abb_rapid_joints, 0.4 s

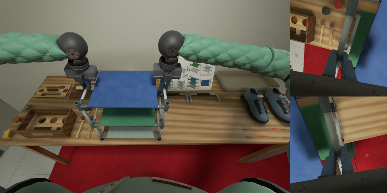R joints 77 42 -77 133 86 -100 89, 537 -88 1136, -1 0 -100, 0 -100 0, 11. L joints 102 63 -104 137 -95 91 -106, 538 272 1138, 5 15 -99, -1 -99 -15, 11. Torso joints 802. Base. Head 0 50. Camera 137 1 1559, 63 0 -77, 0 -100 0
T_ROB_R: MoveAbsJ [77.3,42.4,-77.2,133.0,85.9,-99.5,89.4], vmax, fine, tool0;
T_ROB_R: g_MoveTo 11.0;
T_ROB_L: MoveAbsJ [101.6,62.6,-104.0,137.3,-94.5,91.1,-106.3], vmax, fine, tool0;
T_ROB_L: g_MoveTo 11.0;
Set_torso [801.8];
Set_base [0.0,0.0,0.0];
Set_head [0.0,50.4];

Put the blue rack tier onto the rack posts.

T_ROB_R: MoveAbsJ [76.6,42.6,-77.7,133.0,84.6,-99.2,89.1], vmax, fine, tool0;
T_ROB_R: g_MoveTo 0.5;
T_ROB_L: MoveAbsJ [100.7,62.5,-104.5,137.0,-95.4,90.9,-106.5], vmax, fine, tool0;
T_ROB_L: g_MoveTo 0.0;
Set_base [0.0,-0.1,0.0];
Set_head [-0.1,50.3];
